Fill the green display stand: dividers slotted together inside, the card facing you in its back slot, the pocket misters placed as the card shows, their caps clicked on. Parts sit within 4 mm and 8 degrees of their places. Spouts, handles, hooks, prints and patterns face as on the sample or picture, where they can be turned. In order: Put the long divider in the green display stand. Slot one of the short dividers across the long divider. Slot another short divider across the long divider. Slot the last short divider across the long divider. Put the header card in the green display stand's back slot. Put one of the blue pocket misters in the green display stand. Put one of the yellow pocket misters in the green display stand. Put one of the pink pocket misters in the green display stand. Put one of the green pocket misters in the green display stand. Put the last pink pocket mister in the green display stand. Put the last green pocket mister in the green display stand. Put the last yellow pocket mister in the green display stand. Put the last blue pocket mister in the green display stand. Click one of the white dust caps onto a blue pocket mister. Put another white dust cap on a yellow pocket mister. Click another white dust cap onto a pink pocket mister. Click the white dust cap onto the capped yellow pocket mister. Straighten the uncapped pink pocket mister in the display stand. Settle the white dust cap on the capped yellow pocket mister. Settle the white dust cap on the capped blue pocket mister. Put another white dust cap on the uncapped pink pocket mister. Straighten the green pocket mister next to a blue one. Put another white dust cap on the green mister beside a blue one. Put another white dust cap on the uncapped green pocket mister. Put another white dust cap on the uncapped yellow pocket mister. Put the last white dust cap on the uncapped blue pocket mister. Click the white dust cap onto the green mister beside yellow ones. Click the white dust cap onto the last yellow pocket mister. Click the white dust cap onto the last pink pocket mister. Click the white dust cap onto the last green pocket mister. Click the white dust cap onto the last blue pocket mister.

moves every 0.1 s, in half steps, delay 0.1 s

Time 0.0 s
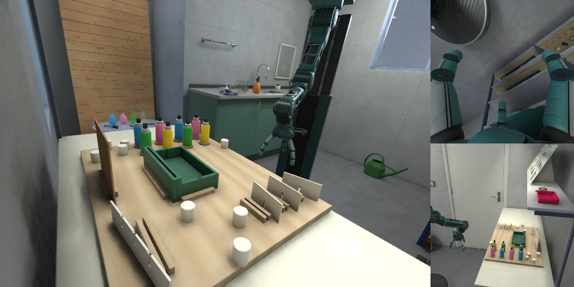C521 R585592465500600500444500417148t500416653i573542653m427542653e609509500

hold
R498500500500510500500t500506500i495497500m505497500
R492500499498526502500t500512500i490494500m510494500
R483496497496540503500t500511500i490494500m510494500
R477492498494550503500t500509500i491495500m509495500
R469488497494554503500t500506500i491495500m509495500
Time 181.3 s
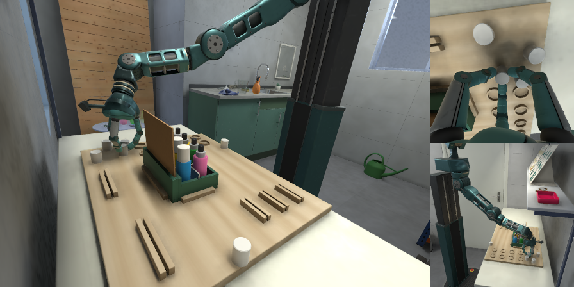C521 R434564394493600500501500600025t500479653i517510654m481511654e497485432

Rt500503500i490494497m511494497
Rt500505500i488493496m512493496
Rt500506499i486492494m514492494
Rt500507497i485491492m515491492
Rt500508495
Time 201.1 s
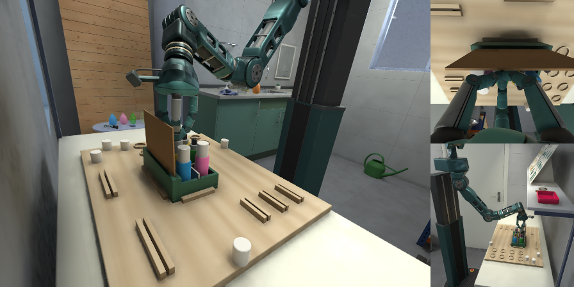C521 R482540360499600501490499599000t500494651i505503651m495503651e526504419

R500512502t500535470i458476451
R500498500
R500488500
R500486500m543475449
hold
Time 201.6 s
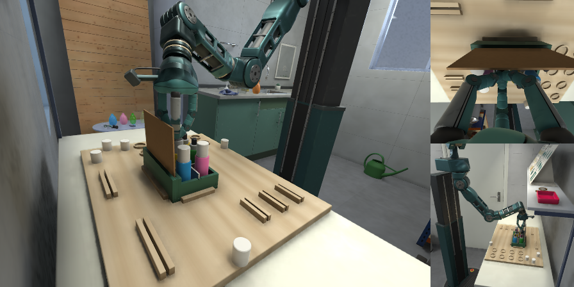C521 R482538360500600502490498599000t500494651i505503652m495503652e526504418

hold
hold
R496486503498500502500t500535471m542476450
R493470507496500503500t500525480i468481467m533481466
R485472519492500503500t500504494i491495490m509495490
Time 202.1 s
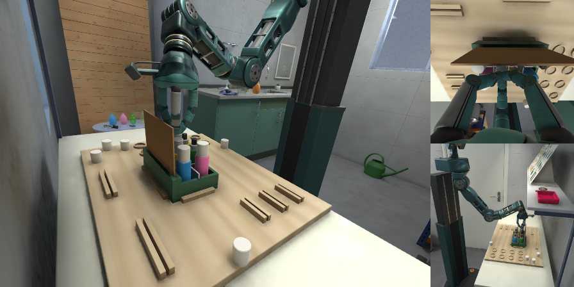C521 R482535360499600501490499599000t500494651i505503652m495503652e525503418

R474484528490500504500t500487501i510506500m489506500
R471504533491500506500t500486501i513507501m487508501
R474522528491500506500t500488503
R483534519492500503500t500495501m493504502
R491534509i502501501
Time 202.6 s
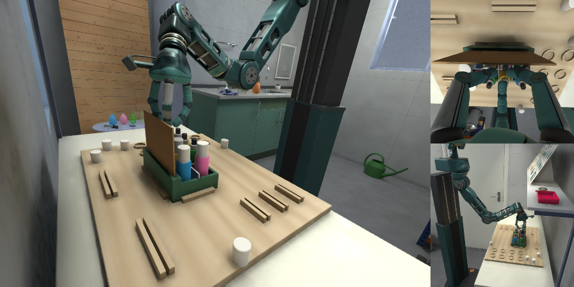C521 R476535367495600493490507599023t500480652i517510652m483510652e525506424

R498522502498500502500
R500508500t500501500m501500500
hold
Ri499499500
R500502500
R500510500
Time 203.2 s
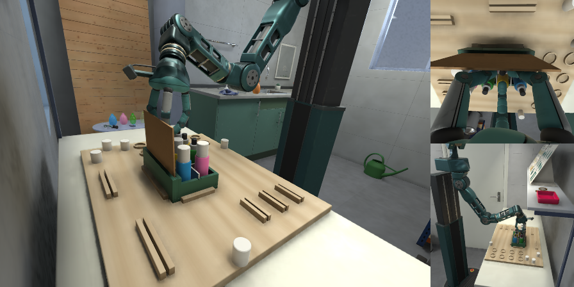C521 R475539368494599491490508599023t500480652i518510653m483510652e526507427

R500518500
R500520500
R500518500
R500510500
hold
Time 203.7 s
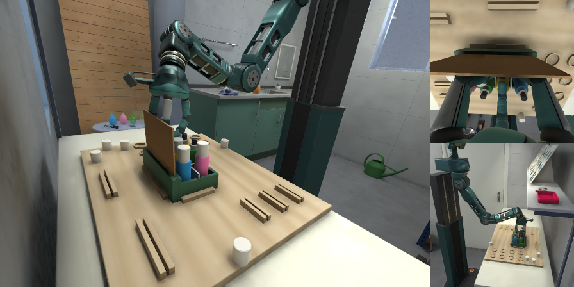C521 R475544368494599491490508599023t500480652i517510652m483510652e527508427

hold
R500502500t500502500i498499500m502499500
Rt500504500i496497500m504498500
R500502500m504498500
Rt500504501i495497500m504497500
Rt500504501i495497500m504497500
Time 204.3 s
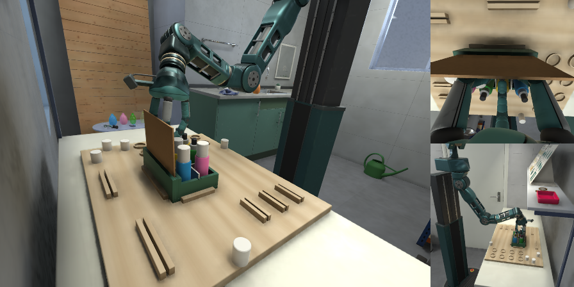C521 R475544368494599491490508599015t500484652i513508653m486508653e527508427

Rt500504500i495497500m504497500
R500496500t500502499i498499499m502499499
R500494500t500506497i493496496m507496496
R503494506t500510495i488493492m512493493
R504496512t500511494i485491490m514492491
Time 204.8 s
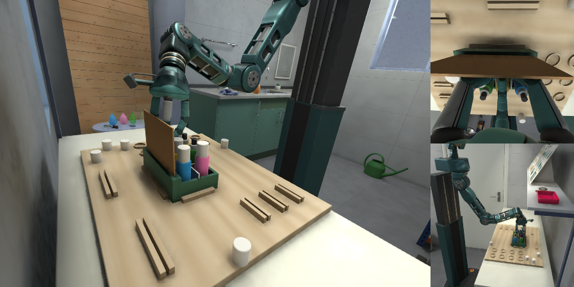C521 R475544368494599491490508599011t500486653i511507653m488507653e527508427

Rt500509495i488493492m512493493
Rt500507496i490494494m509495494
Ri491495495m509495495
hold
R500502500502500498500t500507497
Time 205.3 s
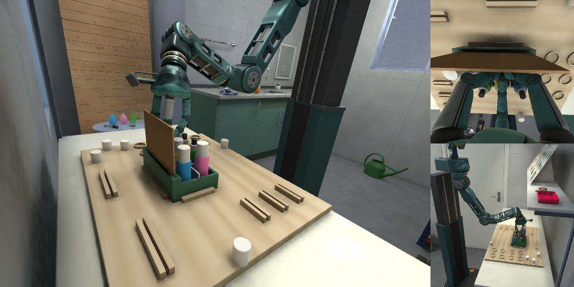C521 R475543369494599491490508599009t500487652i511506652m489506652e528509428

R500502500505500495500
R498500498509500492500
R498502498
R500504500502500498500
R500506500
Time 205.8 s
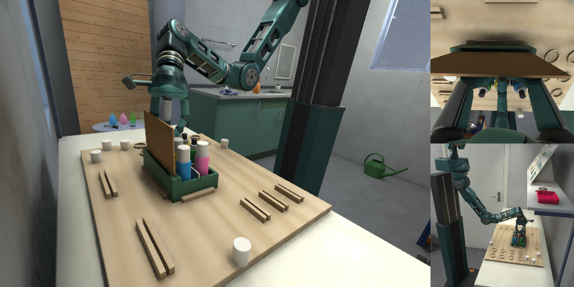C521 R475544369498600496490504599009t500487652i511506652m489506652e525507426

R500504500
hold
R500502502
hold
hold
Rt500506497i493496496m507496496
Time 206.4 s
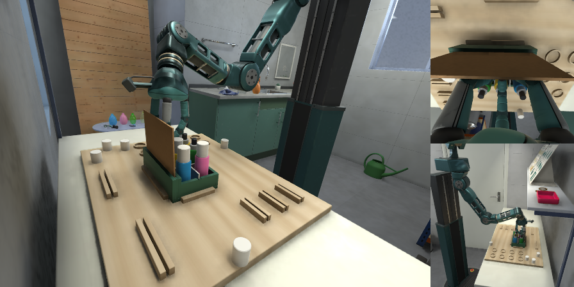C521 R475545369498600496490504599011t500486652i511507652m488507652e526507426

Rt500502499i498499499m502499499
Rt500499500i501500500m499500500
Rt500498500m499501500
Rt500498500i501501500m498501500
Rt500498500i502501500m498501500
Rt500495500i506503500m495503500
Rt500490500i510506500m491505500
Rt500492500
hold
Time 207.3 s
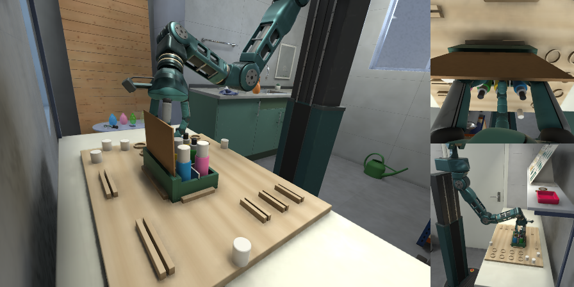C521 R475545369498600496490504599027t500477652i519511652m481511652e526507426

Ri502501500
hold
hold
hold
R500496500
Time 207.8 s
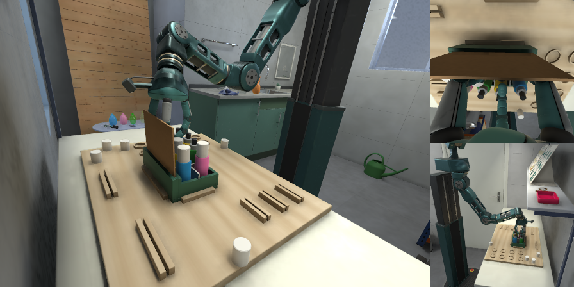C521 R475545369498600496490504599035t500475652i522513652m478513652e526507426

R500482500
R502466498
R503450495502500500500
R507442491504500497500
R515454479504500497500
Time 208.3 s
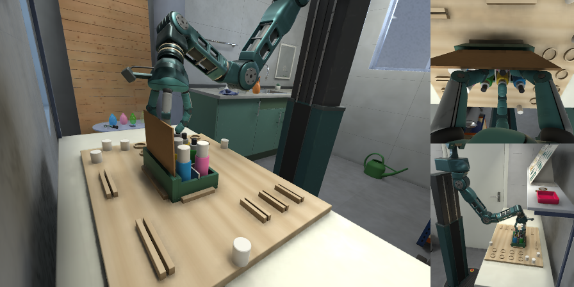C521 R476538369498600496490504599035t500475652i522513652m478513652e524506425

R524474470504500499500
R527500465504500499500
R527520465
R519532477502500500500
R507536491
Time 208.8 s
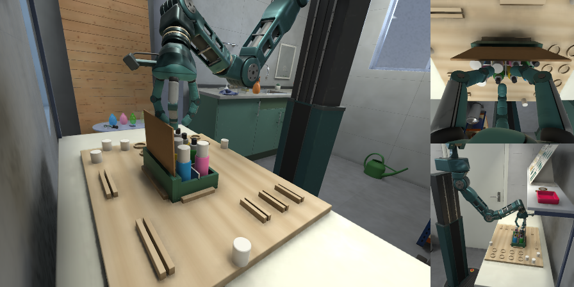C521 R482533361500600499490501599035t500475652i522513652m478513652e525503419

R502522498
hold
hold
R500510500
R500520500
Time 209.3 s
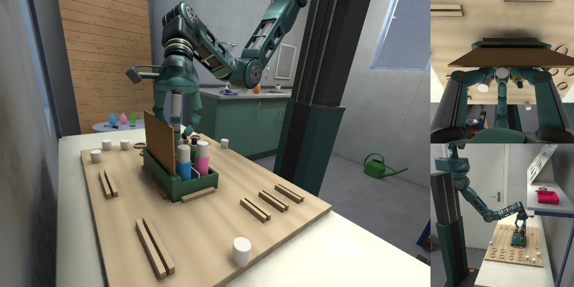C521 R483538360499600500490500600035t500475652i522513652m478513652e526504420

R500522502
R500518500500500498500
R500512500
hold
hold
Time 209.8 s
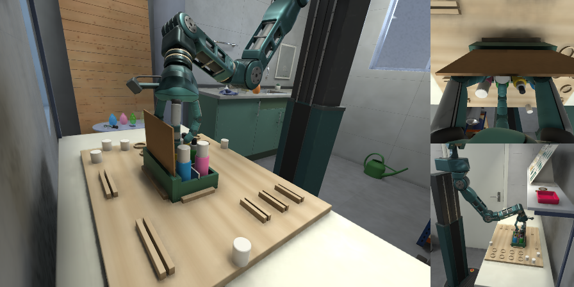C521 R483543360501600500490500599035t500475652i522513652m478513652e527505420

hold
Rt500505500i496497500m504498500
R498502500
Rt500505500i496497500m504498500
R500500500t500505500i495497500m504498500
Rt500501500i498499500m502499500
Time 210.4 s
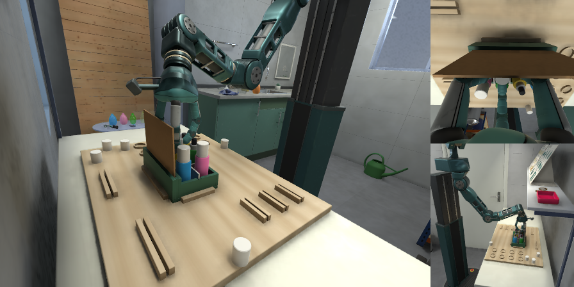C521 R482543360500600500490500600025t500480653i518510653m481511653e527505420

Rt500504498i495497497m505497497
R500496500t500508496i490494494m511494494
R500492500t500511494i486492492m514492492
R498494498t500510495m513492493
R496498499
hold
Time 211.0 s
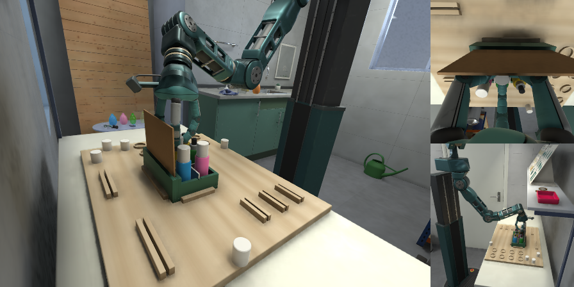C521 R482542360500600500490500600023t500481652i517510652m483510652e527505420

Ri488493494
hold
hold
R502504500
R502506500
R500506500
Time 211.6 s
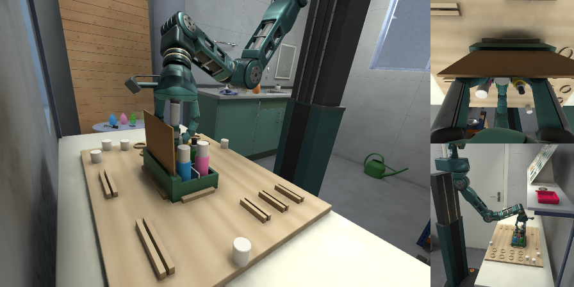C521 R482543360500600500490500600023t500481652i517510652m483510652e526505420

R500506500
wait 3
Rt500505498i494496497m506496497
Rt500501500i499500500m501500500
Rt500499500i501500500m499500500
Rt500498500i501501500m499501500
Rt500498500i502501500m498501500
Rt500497500i502501500m498501500
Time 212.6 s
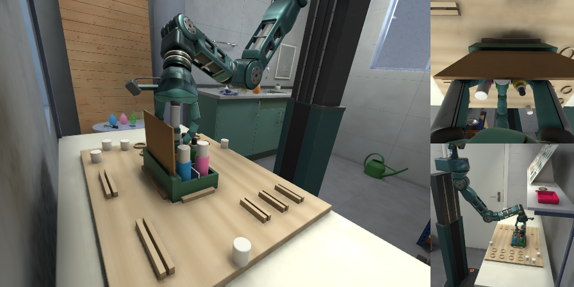C521 R482544360500600500490500599028t500478652i519511652m480511652e527505420

Ri502501500m498501500
Rt500498500i502501500
Rt500498500i502501500m499501500
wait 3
R500492500
R500478500m499500500
R500464498500502502500
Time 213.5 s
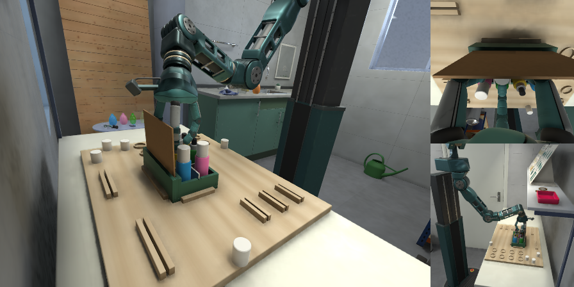C521 R482543360500600500490500599034t500475652i522513652m478512652e526505420

R500454498500506500500
R505450491500512500500
R509450482500516500500
R517462469500516500500
R524478458500516500500
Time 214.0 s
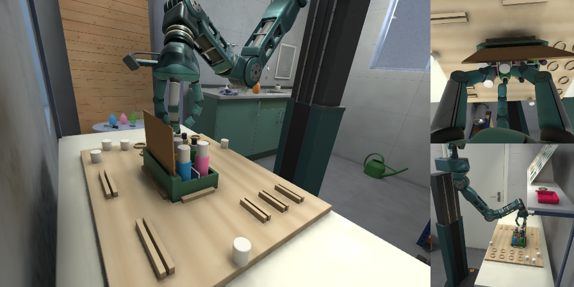C521 R483530357500600500500500600034t500475652i522513652m478513652e526502415

R524502458500518500500
R517530469500518500500
R510544484500514500500
R503542493500508500500
R500530498500506500500
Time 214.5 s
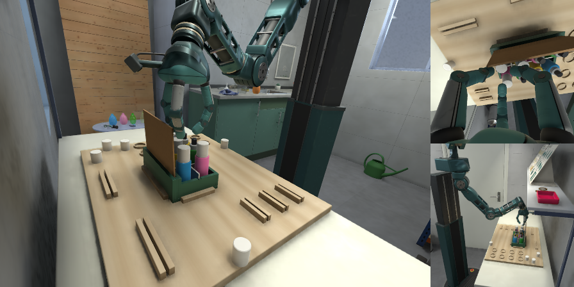C521 R488534349500600500514500599034t500475652i522513652m478513652e529502413

hold
hold
hold
R500510502
R500520502
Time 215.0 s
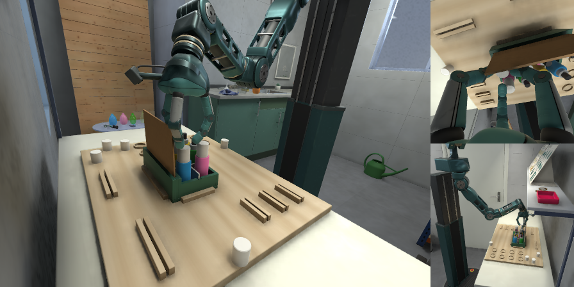C521 R488538348500600500516500599034t500475652i522513652m478513652e530503413

R500522502
R500518500
R500512500
hold
hold
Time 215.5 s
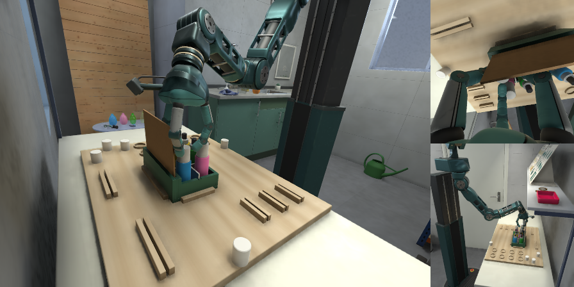C521 R488543349500600500516500599034t500475652i522513652m478513652e531504415

hold
R500500500t500504500i496498500m504498500
R500502500
Rt500504500i496498500
Rt500504500i496498500m504498500
Rt500504500i496498500m504498500
Rt500501500i499500500m501500500
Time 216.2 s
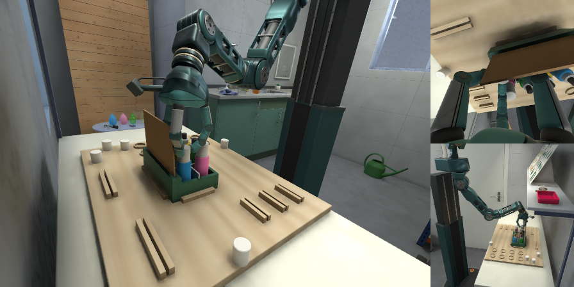C521 R488543349500600500516500599025t500479653i518510653m482511653e531504415

R500498500t500504498i494497497m505497497
R500496500t500508496i489494494m511494494
R501496504t500511495i486492492m514492493
R504498510
Rt500509496
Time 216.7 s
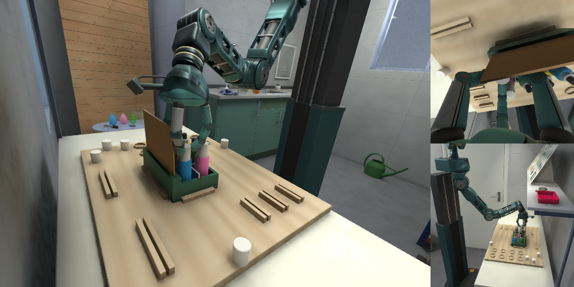C521 R488542349500600500516500599023t500481652i517510652m483510652e531504415

R501498504i487493494
hold
hold
hold
R500502500
R498504500498500500500
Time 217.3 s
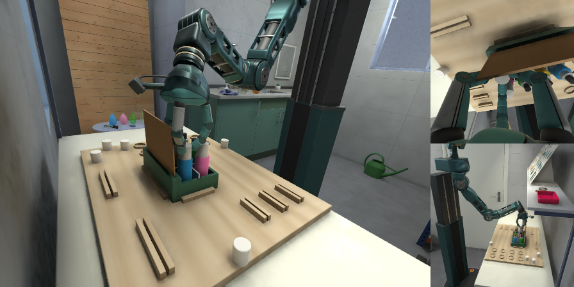C521 R489542350500600500516500599023t500481652i517510652m483510652e532505416

R498504500
R500502500
hold
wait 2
R500500500t500505498i493496497m506496497
Rt500499500i499500500m501500500
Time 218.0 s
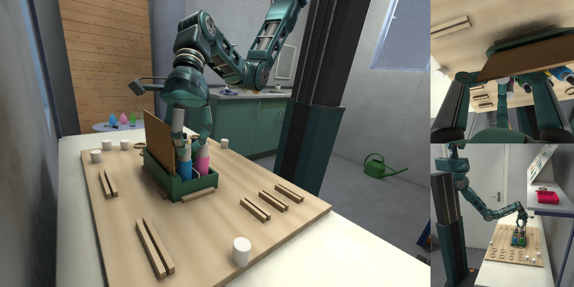C521 R488543350500600499516501599023t500481652i517510652m483510652e532505416

Ri501500500m499500500
Rt500498500i501501500m499501500
Rt500498500i502501500m498501500
Rt500497500i502501500m498501500
Rt500498500m498501500
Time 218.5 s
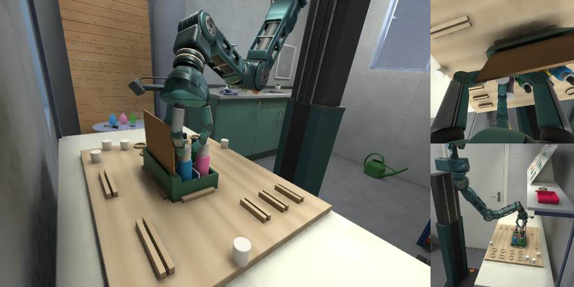C521 R488543350500600499516501599028t500478652i519511652m481511652e532505416

hold
hold
hold
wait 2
R500492500
R500474500
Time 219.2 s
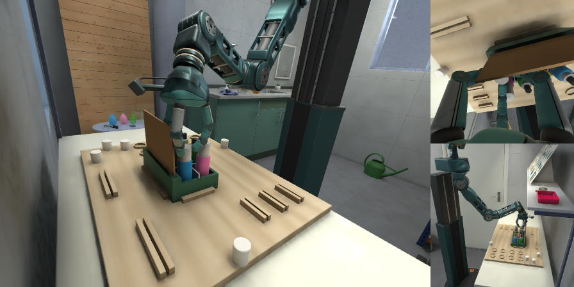C521 R488543350500600499516501599031t500476652i520512653m479512652e532505416

R504464512500498500500i501501500
R511464533500496500500t500499500
R522478559500496500500m499500500
R529496580500494500500
R533510592500492500500
